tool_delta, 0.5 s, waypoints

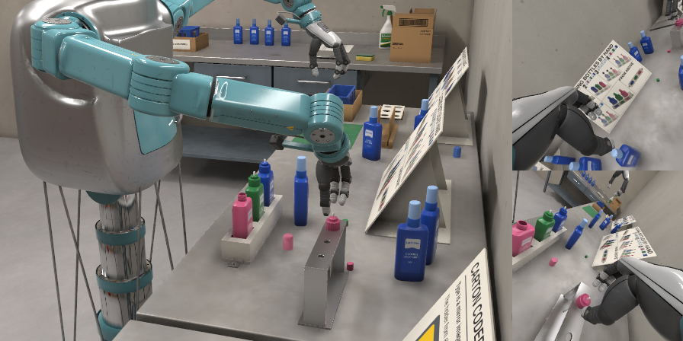R 142 473 1114, 0 100 1, 44 -1 90, 42, tips 15 18 124, 21 75 125, 4 76 125. L 190 340 1712, 0 100 0, -85 0 52, 48, tips 15 -15 124, 21 -78 125, 4 -78 125. Base. Camera 649, 0 34 94, 100 1 0

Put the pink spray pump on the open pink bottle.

R498503512502500500494t500506500i500497500m500498500 L500500500 B500500500
